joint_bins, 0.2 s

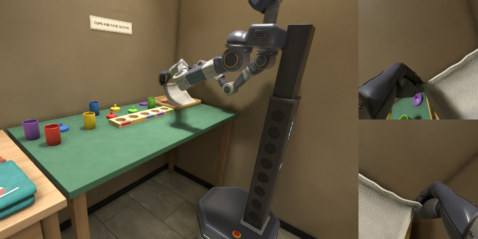R joints 10 49 -7 65 11 -57 -3, 737 -239 170, 34 4 -94, 94 0 34, 0, tips 17 39 125, 22 55 127, 3 49 126, -12 46 122, -28 49 110. L joints 1 67 -60 55 11 -58 56, 728 -16 169, 35 -4 -94, -94 0 -35, 0, tips 15 -42 126, 22 -56 127, 4 -51 127, -12 -47 122, -28 -49 109. Torso joints 575. Base. Camera -309 1093 417, 58 -74 -33, -77 -63 7

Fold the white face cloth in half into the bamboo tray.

128 129 128 127 128 128 128 0 128 128 128 128 128 128 128 128 128 128 128 128 128 128 128 128 129 128 127 128 129 127 0 128 128 128 128 128 128 128 128 128 128 128 128 128 128 128 128 128 128 128
